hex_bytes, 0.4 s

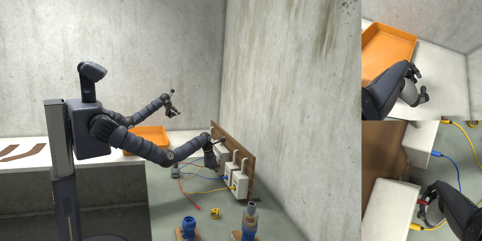R 233 682 1376, 32 72 62, 5 64 -77, 1, tips 15 36 105, 18 57 108, 6 46 63, -10 44 56, -22 42 51. L -15 467 1811, 73 65 20, 54 -37 -75, 13, tips 18 -27 107, 17 -67 108, 6 -44 74, -10 -40 66, -21 -39 60. Base. Camera 748, 0 27 96, 100 -2 0

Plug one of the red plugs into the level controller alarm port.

8467F282B800800800FFF800800800800800800800800800800800800800800800800800800800800800DC18008008008008008008008008008008008008008008007FC8007FD
